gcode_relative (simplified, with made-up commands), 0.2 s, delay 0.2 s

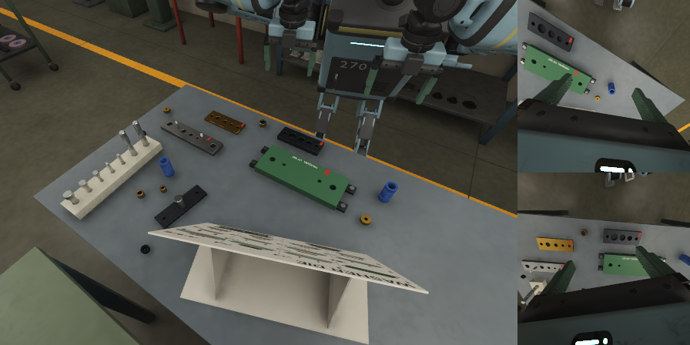R 376 -246 246, 0 0 -100, -1 100 0, 110. L 456 27 261, 0 0 -100, 0 100 0, 110. Base. Camera 1057 -138 650, -58 -18 -79, -27 96 -2

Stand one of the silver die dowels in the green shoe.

M100 (base) 6.0 -26.9 1.2
